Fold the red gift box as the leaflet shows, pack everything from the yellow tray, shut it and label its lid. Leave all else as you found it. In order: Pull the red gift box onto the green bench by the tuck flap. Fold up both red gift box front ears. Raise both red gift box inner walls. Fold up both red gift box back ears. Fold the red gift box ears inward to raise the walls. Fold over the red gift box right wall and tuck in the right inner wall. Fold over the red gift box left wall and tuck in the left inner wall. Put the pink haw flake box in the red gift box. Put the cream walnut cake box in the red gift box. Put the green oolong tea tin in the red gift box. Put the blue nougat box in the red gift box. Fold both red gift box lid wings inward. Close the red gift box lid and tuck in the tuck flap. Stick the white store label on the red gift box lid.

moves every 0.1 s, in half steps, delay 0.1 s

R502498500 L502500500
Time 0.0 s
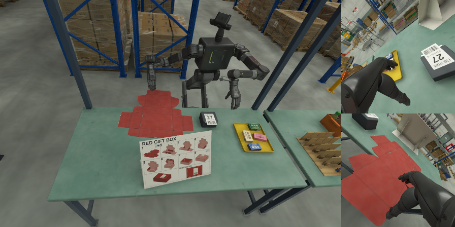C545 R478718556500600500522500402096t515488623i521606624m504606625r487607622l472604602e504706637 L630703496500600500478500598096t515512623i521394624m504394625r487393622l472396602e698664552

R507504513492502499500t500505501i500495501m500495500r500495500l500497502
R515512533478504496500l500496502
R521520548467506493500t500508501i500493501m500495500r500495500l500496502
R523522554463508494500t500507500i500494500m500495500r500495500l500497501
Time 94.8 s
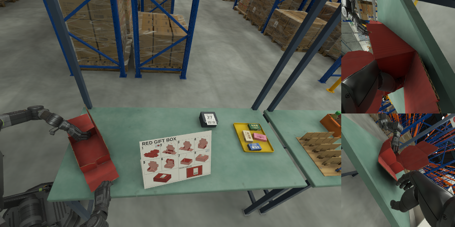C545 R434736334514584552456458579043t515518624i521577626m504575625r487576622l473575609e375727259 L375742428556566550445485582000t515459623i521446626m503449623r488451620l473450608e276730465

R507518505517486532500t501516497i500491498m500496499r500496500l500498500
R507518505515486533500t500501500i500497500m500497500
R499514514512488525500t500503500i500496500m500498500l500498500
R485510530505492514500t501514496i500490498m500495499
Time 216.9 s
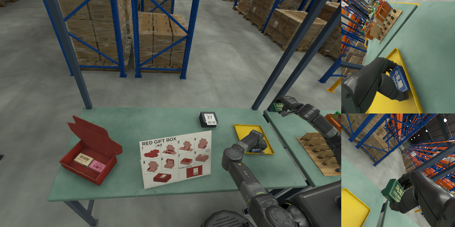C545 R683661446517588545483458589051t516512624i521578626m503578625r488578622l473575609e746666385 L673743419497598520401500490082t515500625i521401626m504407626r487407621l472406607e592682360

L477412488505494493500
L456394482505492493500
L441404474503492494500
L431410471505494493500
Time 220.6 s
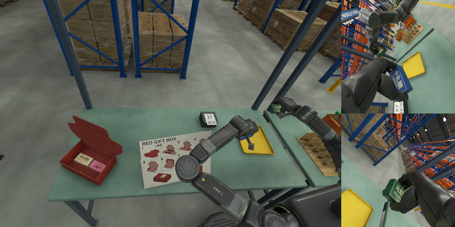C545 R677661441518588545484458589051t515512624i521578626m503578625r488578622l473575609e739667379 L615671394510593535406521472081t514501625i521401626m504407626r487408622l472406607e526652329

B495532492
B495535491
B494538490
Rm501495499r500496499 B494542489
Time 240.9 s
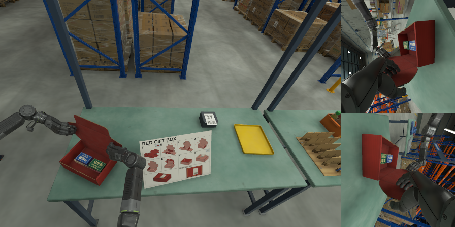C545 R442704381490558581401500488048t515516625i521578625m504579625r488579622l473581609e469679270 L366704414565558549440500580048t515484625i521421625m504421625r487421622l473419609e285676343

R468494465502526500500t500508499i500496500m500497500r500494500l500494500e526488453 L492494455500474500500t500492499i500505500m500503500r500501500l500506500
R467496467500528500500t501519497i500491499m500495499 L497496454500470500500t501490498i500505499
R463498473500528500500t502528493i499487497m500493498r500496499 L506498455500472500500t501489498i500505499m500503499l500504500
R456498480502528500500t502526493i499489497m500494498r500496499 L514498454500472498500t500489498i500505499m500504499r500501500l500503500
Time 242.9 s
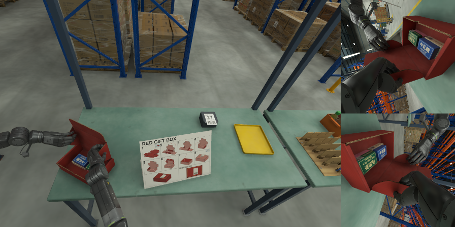C545 R424702373529555578406500534000t518543621i520556624m504555624r488565621l472557609e474675262 L372703395536556575410500544000t517457621i520443623m504443623r488432621l473440609e264674339

R495494507502506500500t500519491i500487495r500499500 L510492501504494500500t501484493i500511496m500503500r500501500l500502500
R494494505504508498500m500496499r500499500l500499500 L510492501506494499500r500502500
R494496501504504498500t500520491i499486495r500499500 L504494498506498497500t501483493
R491504489506500497500r500499500l500499500 L495504486508500497500t501483492i499513495m501503499l500501500
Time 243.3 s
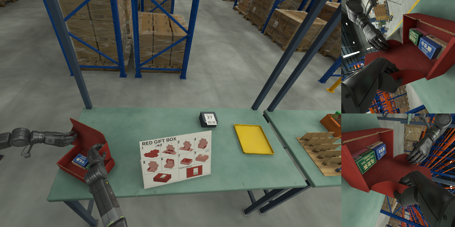C545 R424702374531554578407500538000t518543622i521556624m504555624r488564621l472556609e473676263 L373702396534554577409500541000t517456621i521443624m504444623r488434621l473442609e265674339

R488516475510500495500i499486494r500499500 L487514473510500495500t501482492r500501500l500502500
R485524465511500493500 L485524465512500495500i500514495m500504499r500501500
R485532465513500493500 L485530465514500495500
R487538469512500495500 L485534471514500495500r500501500
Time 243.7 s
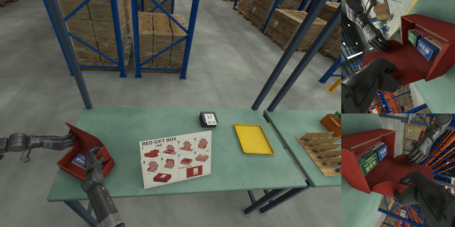C545 R422704370533548581407500538000t517543622i521556625m504555624r488563621l472555609e473680259 L372704392536548580409500541000t517456621i520443624m504445624r488435621l473444609e261679336

R489542473512502495500 L488540475512500495500
R492548477511502493500 L488544479512500497500
R494552480509502493500 L490548481512500497500
R497556486510500495500t504520490i500485493r500499500l498501501 L492552485512500497500
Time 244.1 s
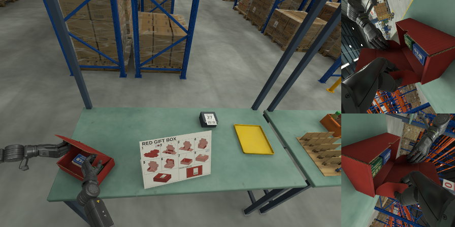C545 R420710364534538586407499538000t515544622i520556625m504555624r488563621l474554609e472689252 L369710386538539584409501541000t517456621i521443625m504446624r488436621l473444609e256688330

R497556490510500495500t505521490l495502501 L493554489512500497500
R499544494l492503501 L495542494
R500526500500502498500t507522489m501498499r500499500l490503501 L498524500502498500500
R503514506 L502512504t503481491i498515494m501502499r500501500l496499500
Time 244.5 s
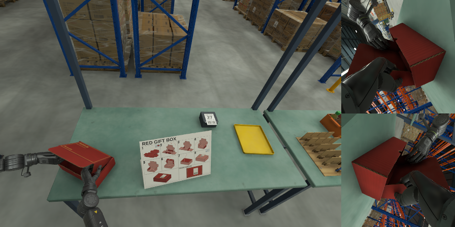C545 R418718360535530589407499537000t513542622i522555625m504554624r488562621l477554608e468698245 L367718382540530587409500542000t516457622i522443625m504446624r488436621l475445609e255697323

Rt509524488r500499500l488503502
Rm500498499r500499500l487504502
hold
Rt511524487r500499500l485504502 L502506504498500502500t503487494i501510496m500502499r500501500
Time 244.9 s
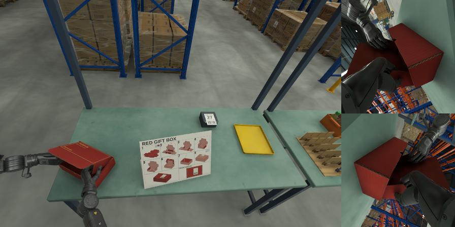C545 R418718360535529589407500537000t513542622i522555624m505554624r488561621l477554609e468699245 L367718382539530587409500541000t515457622i519443625m505445624r488437620l474445609e255698322

L500500500t501497499i501502499m500501500r500501500l499500500
Rt511525487r500499500l484505501 L497496490496502502500t500501500i500499500m500499500r500499500l500499500
L489494473491512507500t500501500i499498500m500498500r500497500l500498500
Rr500499500l483505501 L476494456483516510500t500500499i499497500m500497500r500496500l500497500
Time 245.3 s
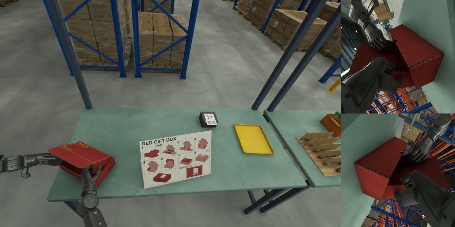C545 R418718360535529589407500537000t516542622i522555624m504554624r488560621l476555609e468699245 L367718380541532586410500543001t515460623i520443625m505445624r488437620l474444609e254698322

L461490435475510514500t500500499i500497500m500497500r500496500l500497500
L454480424472502517500t500507500i500493500m500493500r500493500l499491500
Rt510524487r500499500l483505501 L448444439475494512500t500517501i501488500m500487501r500488501l500489501
L440416464483488508500t500522502i501484501m500484502r500486501l499483501
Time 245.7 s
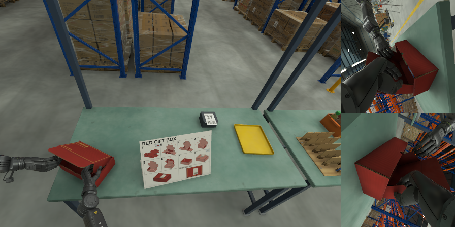C545 R418718360535529589407500537000t516542622i522555624m504555624r488559620l475556609e468699245 L359715366542549577412500548011t515464622i519437625m505439624r488430621l473437609e245685324

L436402478488484503500t500521501i501482500m500482501r500484501l499482501
L438398478488484503500t500519501i501482500m500481500r500482500l499479499
L445396475488482505500t500518501i501482500m499481500r500481500l499481497
Rt509524487i498485493r500499500l482505500 L461402472486480505500t500518500i501483500m499482500r500484500l500484495
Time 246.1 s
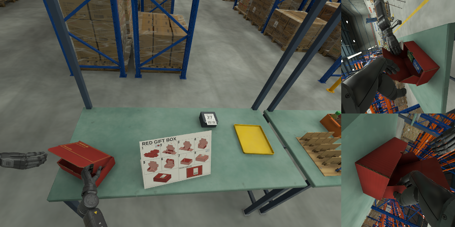C545 R418718360535529589407500537000t518543622i522555624m504555624r488558620l475556609e468699245 L346695360532557576408501538060t515490624i520414625m504416625r488409622l472412609e235673319

L489422471482476506500t500518499i500487500m500482500l500487494
L517444472478470506500t500513498i500492499m500487499r500493500l500492496
L539458472477468508500i500494499m500493500l500494497
L549464471477466508500e603476582
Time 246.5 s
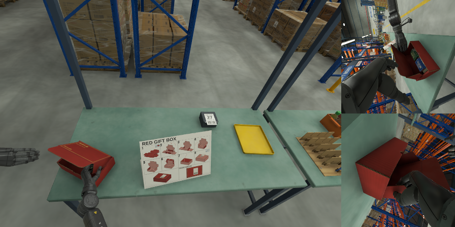C545 R418718360535529589407500537000t518543622i523555624m504555624r488558620l474557609e468699245 L345681354516568572402501521096t515511623i521398625m504395625r488394622l472397603e237666323

L553468471477466508500m500499500
L558472474477466508500
L561478482477466508500
L562486496477466508500
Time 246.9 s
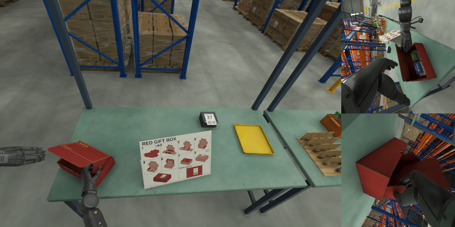C545 R418718360535529589407500537000t518543622i523555624m504555624r488558620l474558609e468699245 L355675348496579561400497497096t515512623i521394624m504394625r488393622l473396603e260661339

L565496512477468508500
L569504527477468508500
L570512539477466506500
L571518547477466506500
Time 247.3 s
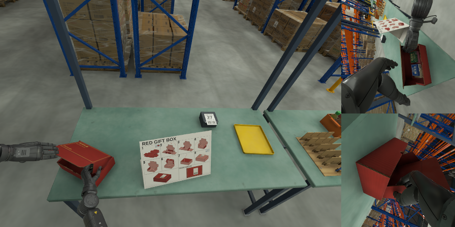C545 R418718360535529589407500537000t518543622i523555624m504555624r488558620l474558609e468699245 L369675350478587544404489475096t515512623i521394624m504394625r488393622l473396603e283655346

L571520551477468506500
L571520551478468506500
Ri497484492r500499500l483503501 L569522551478468506500
L565524546478468506500
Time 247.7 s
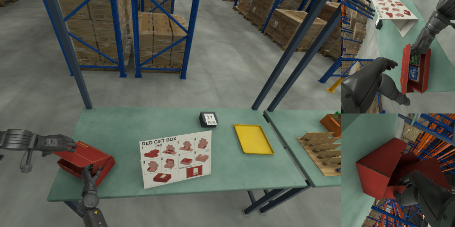C545 R418718360535529589407500537000t518543622i523555624m504555624r488558620l474558609e468699245 L383680359465591521413478455096t515512623i521394624m504393625r488393622l473396603e302654346

L552532535478468506500
L534538519478468506500
L514546499478468506500
R502506502t506517493i499490496m500498500l492501501 L500548484480472506500
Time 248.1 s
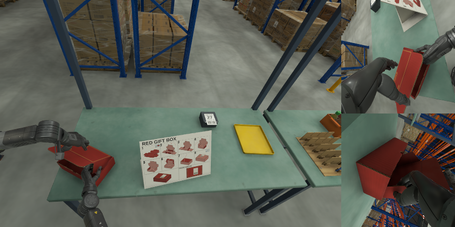C545 R418718360535529589407500537000t518543622i521555624m504555624r488557620l473558610e468699245 L393687364458591497427465441096t515512623i521394624m504393625r488393622l473396603e319654342

R500500498t502504499i500498499m500499500l498500500 L492542479484478504500e502518498
R495494490494500501500t500499500i500501500m500501500r500501500l500501500 L488530481490484503500e496504502
R487494473488496503500t500499500i500501500r500502500l500503499 L491514489
R477492450482492506500t500499499i500502500m500502499r500503500 L495502494498498500500
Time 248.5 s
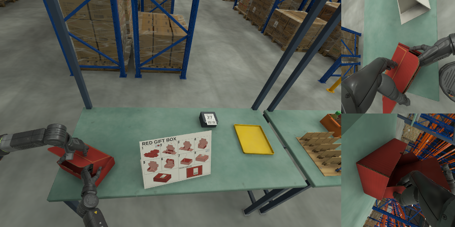C545 R418718359534532588407500536001t518540623i521556624m504556625r488557620l474559610e468698245 L392695360457588482438456435096t515512623i521394624m504393625r488393622l473396603e321657341

R466488425473494511500t500499499i500503500m500503500r500503500l500503500
R465484413465496513500t499492500i500507500m500508500r500507501l500507499 L496498496
R482486415463500514500t498483501i500513501m500513501r500511501l499515499
R513490430467500511500t498479502i500518501m500516501r500515501l499516499
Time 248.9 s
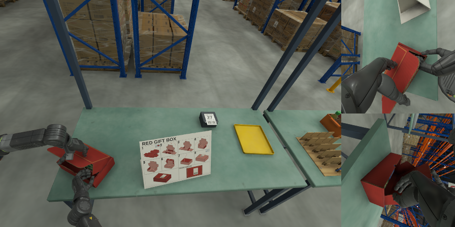C545 R412716344528551581405499532012t517535623i521561624m504562624r488563621l474565609e474689242 L392695359457588481438456435096t515512623i520393624m504393625r488393622l473396603e321657342

R558494454478500506500t498483502i500516501m500515501r500512500l499513500
R593498481486502503500t499490501i500509500m500509500r500510500l500507500 Li501502501
R604498516486504505500l500504500
R597498551483504508500
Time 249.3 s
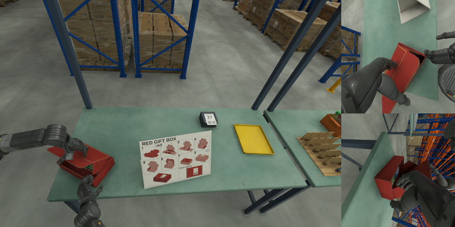C545 R425717336526564572406500533049t515515625i521579625m504579625r488578621l473581609e480674233 L392695359457588481438456435096t515512623i520393624m504393625r488393622l473396603e321657342

R584498578481506508500
R563502592481506508500 Li502502501
R540506603483504508500
R523510606487502507500e476524605
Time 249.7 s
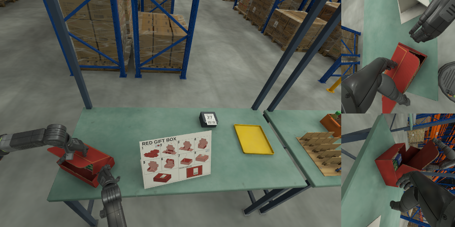C545 R441718352524574562407500537050t515515625i521579625m504579625r488580622l473582609e480671241 L392695359457588481438456435096t515512623i521394624m504393625r488393622l473396603e321657342

R511512609488502505500 Li501502501
R503514612488504505500
R493516611486504505500
R476520607484504506500
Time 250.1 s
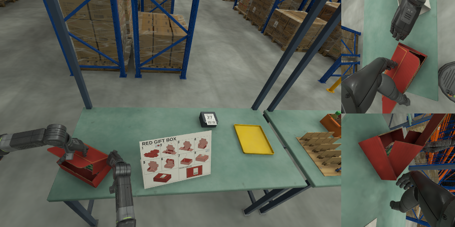C545 R443721375521581555408499538050t515515625i521579625m504579625r488580622l473582609e473676263 L392695359457588481438456435096t515512623i521394624m504393625r488393622l473396603e321657342

R449524589479506508500
R426528570477508508500
R414526543477506508500e433496577
R413524519479506508500e447496555
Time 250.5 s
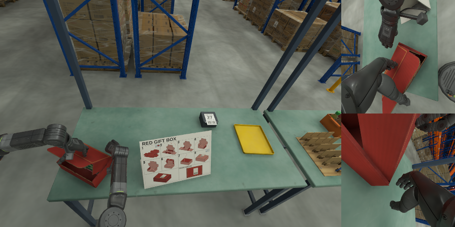C545 R432727392518589541409499542050t515515625i521579625m504579625r488580622l473582609e458678286 L392695360457588481438456435096t515512623i521394624m504393625r488393622l473396603e321657342

R428516505484504506500
R448510499490502505500 Li500502501
R474504497
R490500497498502500500
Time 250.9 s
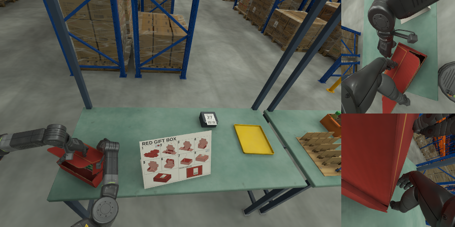C545 R419731393515594531410500544050t515515625i521579625m504579625r488580622l473582609e450677294 L392695359457588481438456435096t515512623i521394624m504393625r488393622l473396603e321657341

hold
hold
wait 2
Li501501500
R496496498
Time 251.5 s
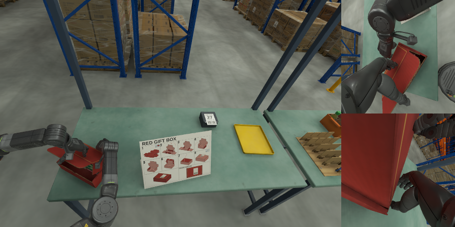C545 R419731393515594530410500544050t515515625i521579625m504579625r488580622l473582609e449677295 L392695359457588481438456435096t515512623i521395624m504393625r488393622l473396603e321657341

Li501500500
hold
Li500495498
hold
Li500495498
hold
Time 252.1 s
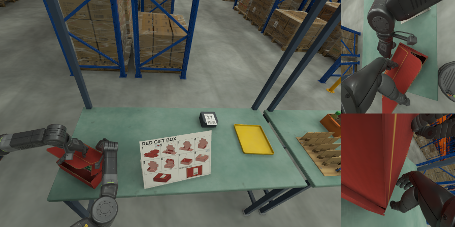C545 R419731393515594530410500544050t515515625i521579625m504579625r488580622l473582609e449677295 L392695359457588481438456435096t515512623i521397625m504393625r488393622l473396603e321657341

Li500494498
Li500494498
hold
hold
R493498493500504500500 L490494499500504500500
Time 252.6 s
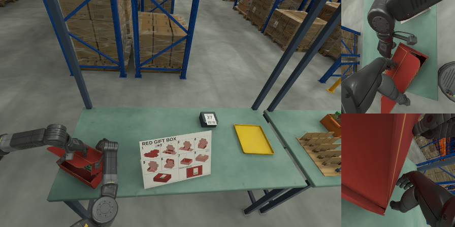C545 R419731393515594530410500544050t515515625i521579625m504579625r488580622l473582609e449677295 L392695359457588481438456435096t515512623i521391623m504393625r488393622l473396603e321657341

R489498487500506500500 L484490500500508500500i500501500e484488506
R486498483 L489496507498506502500i500502501e494482503
R490496485500502500500 L499506512e506486497
R495498490 L505508512507500493500i500502501e494496503
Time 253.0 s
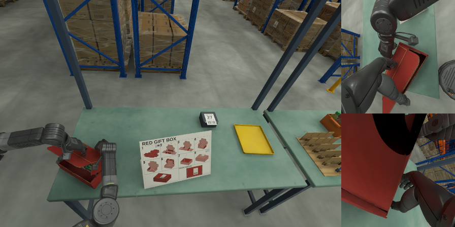C545 R417731391516594530412500547050t515515625i521579625m504579625r488580622l473582609e451677293 L390694360456588482436455438096t515512623i521391623m504393625r488393622l473396603e319655342

L502504504516500482500i500503501
R496498496 L498502500520500478500
L498502502518500478500t501494502i500501500
L498506500516500480500t500493503
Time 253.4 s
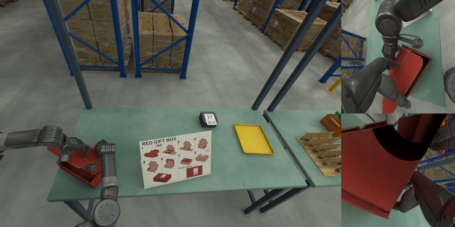C545 R417730390516594530412500547050t515515625i520580625m504579625r488580622l473582609e452677293 L391695362464593490432467435096t515517621i521395624m504393625r488393622l473396603e315655344

L496510498516500482500t500491503
L496512496518500482500t499488504
L496516496518500480500t499484505
Ri502500501 L494522499520500478500t499481507
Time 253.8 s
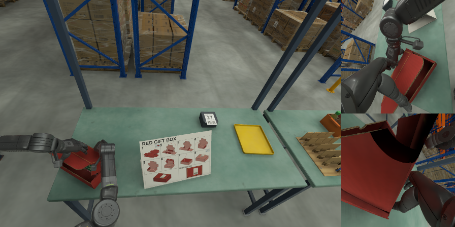C545 R417730390516594530412500548050t515515625i520579625m504579625r488580622l473582609e452677293 L392696361476597502429483432096t516523619i521395624m504393625r488393622l473396603e308658345

L494528499524500476500t499479507e456544502
L494530499526498473500t499478507e456552498
Ri503499500 L494532501525498471500t499487504i500502501m500503500r500503500l499501501
L492532501526500473500t499498501
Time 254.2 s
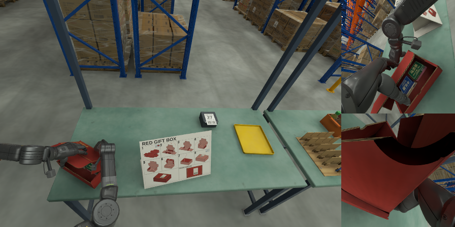C545 R417730390516594530412500548050t515514625i520580626m504579625r488580622l473582609e452677293 L392700360491598517428506431096t515508624i521395624m504393625r488393622l473396603e300665345

L494532497526502473500t500505499m500502500
Ri501500499 L493528495524500474500t500505499i500503501
L492530497524500474500t500501500i500503501m500503500r500502500l500501501
L494538505525500471500t500496501i500504501m500502500r500503500l500502501
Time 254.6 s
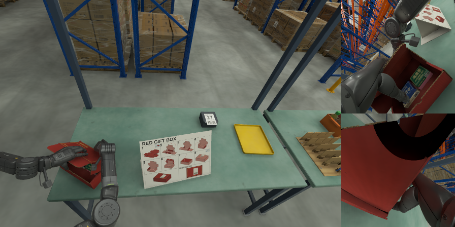C545 R417730390516594530412500548050t515514625i522579626m504579625r488580622l473582609e452677292 L392706361509594534431531434096t515508624i521396625m504396625r488396622l472398603e292675344

Ri500501500 L497544512525500471500t500498500m500502500r500501500l500501500
L502540522t500497501m500501501r500505500l500503502e484538485
L507534533502500498500t500488502i500506501m500504500r500506500l500502501e502510498
Ri502501500 L512528537495500507500t501470503i500516503m500509501e513494505
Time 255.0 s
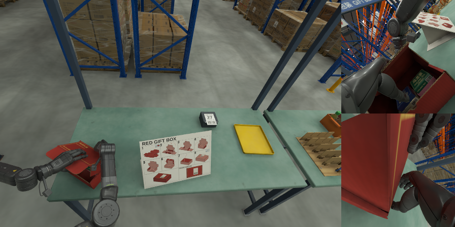C545 R417730390516594530412500548050t515514625i520579625m504579625r488580622l473582609e452677293 L392712363525584548438552441092t515506625i521399626m504398625r488399622l472402605e286686340

L510532537491498511500t502454498i500525503m500513500e517492504
Ri503501501 L508538537489496513500
Ri505500501 L506546536i500523503
Lt501502501i500517503m500503500
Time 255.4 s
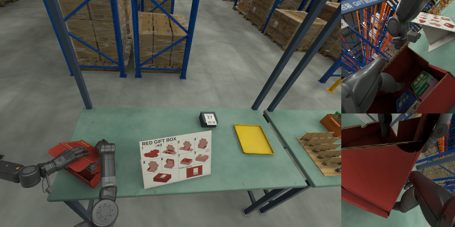C545 R418730391517594530413500550050t514515625i517580625m504579625r488580622l473582609e451677293 L394712366525584548437552442045t515465626i520403626m504407626r488404622l472403606e288684341

Ri507498500 Lt500516503i500512502m501500500
Rt503499500 Lt500525503i501507501m500497500
Ri508497500 Lt500526501i501503501m500495500
Lt500522500i501502501m500496500
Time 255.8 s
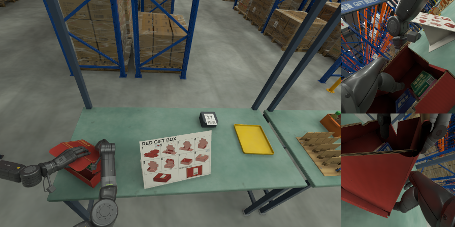C545 R418730391518594530414500551051t513515624i517581625m504579625r488580622l473582609e451677293 L394712367526584548438553442057t515476627i520402626m504405626r488404622l472403606e288684341

Rt504499500i509497500 Lt500509500i501506502m500498500
Ri509496500 L499528512495498507500t500498500i500506502m500501500
R485506487t504499500 L499500488504502496500t501509498i501503501m500500499
L500488482507504493500t500505499i501500500m500500499
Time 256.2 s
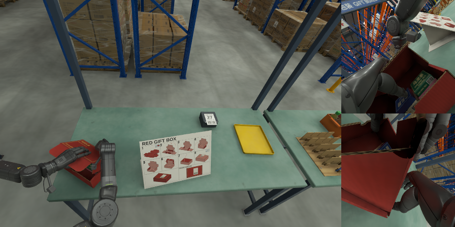C545 R418730391517594530414500551051t515514624i519580625m504579625r488580622l473582609e451677293 L394712366527583548438553443080t514494627i520397625m504402626r488404622l472403606e287685340

Rt500501500i506499500 L503490490504504496500t500501500i500498499m500499500
Rt498501500 Lt500497501i500496499m500498501r500499500l500499500
Ri503501500 Lt500498501i500496499m500498501r500498500l500498499
Ri502501500 L500498500498498502500m500497500r500497500l500498499
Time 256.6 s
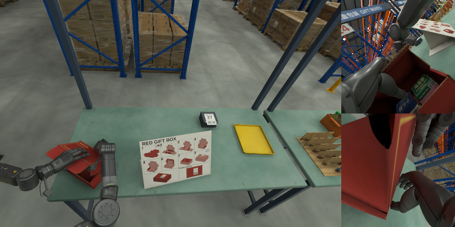C545 R417729391515594530413499549049t516514624i525577625m504579625r488580622l473582609e452677293 L394710364532580551439559447083t514498626i520399626m504401626r488404622l472402606e285687340

Ri501502500 Lt500501500m500497500r500496500l500497498
Ri500502500
Lt501501500r500499500
Ri501502500
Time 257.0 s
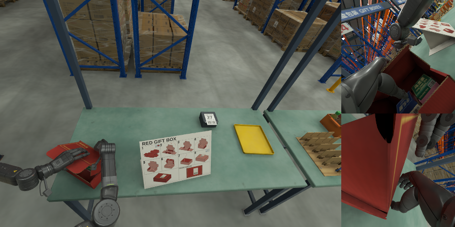C545 R417730390515594530412499548049t515514624i523578625m504579625r488580622l473582609e452677293 L394710364531580551439558446089t514500626i520395624m504398626r488399622l473403606e285687340

Ri501502500 Lt501499500
Ri501503500
Ri500503500 Lt501498501
hold
Ri500503501
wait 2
Ri501501500
hold
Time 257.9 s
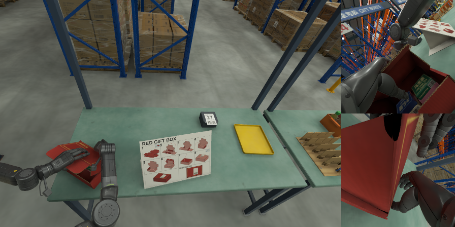C545 R417730390515594530412499548050t515515624i521580626m504579625r488580622l473582609e452677292 L394710364531581551439557446088t515499626i520395624m504398626r488400622l473403606e285686340

Ri501500500
Lt500499500
hold
hold
hold
Ri501500499
Lt500499500
hold
hold
Lt500499500
hold
Ri502502501 Lt500498500
Lt500497500
hold
hold
Lt501499500
hold
hold
Ri501500500
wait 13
L494494497496498504500
L481482486489498513500
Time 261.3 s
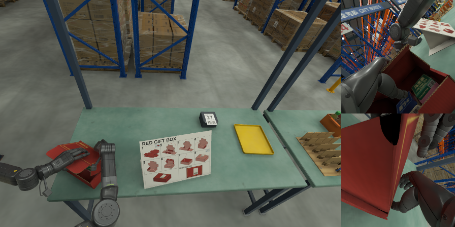C545 R417730390515594530412499548050t515515624i521579626m504579625r488580622l473582609e452677292 L394710364531581550439558446084t515495626i520395624m504398626r488400622l473401605e285686340

L476470482482498522500e502446520
L481468486480500524500
Ri499500500 L487470489478500524500
L489474491478500526500
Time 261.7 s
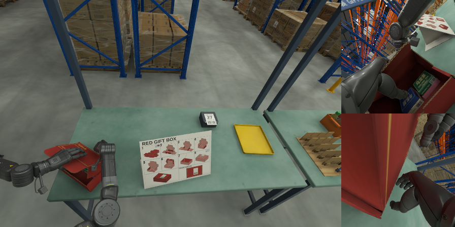C545 R417731390516594530412500547050t515515624i522580626m504579625r488580622l473582609e452677292 L390706361520589541433543440084t515495626i520395624m504398626r488400622l473401605e286678343

L493474495478500526500
L496476500478500526500
L498478500478500524500
L498478500478500524500t499499500
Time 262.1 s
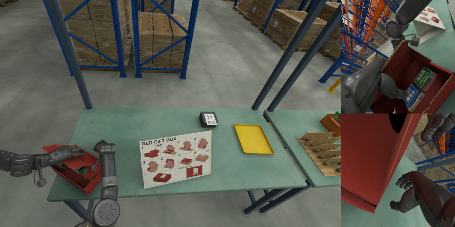C545 R417731390516594530412500547050t515515624i521580626m504579625r488580622l473582609e452677292 L388702360503596526427520435084t516495626i520395624m504398626r488400622l473401605e291669345

L502480502478500526500
L505480508477500528500
L505482510475500531500
L507484511475500531500
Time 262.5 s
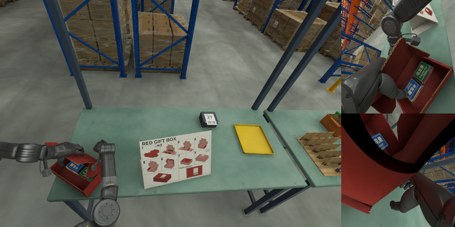C545 R417731390516594530412500547050t515515624i521580626m504579625r488580622l473582609e452677292 L388699360485598510425496434084t515495626i520395624m504398626r488400622l473401605e299662346

L507488507480500524500
L502496504489500515500i499502501
hold
Lt498500500i500504501
